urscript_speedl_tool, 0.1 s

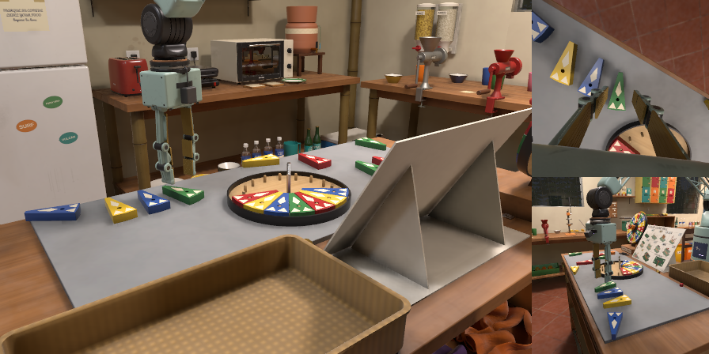R -217 348 1019, 0 100 0, 55 0 84, 62. Base. Camera 431, 0 34 94, 100 1 0

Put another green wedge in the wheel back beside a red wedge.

speedl(in_tool([-0.016, -0.008, -0.003, 0.00, 0.00, 0.00]), a=5)
rq_move(165)
set_base([0.000, 0.000, 0.00])
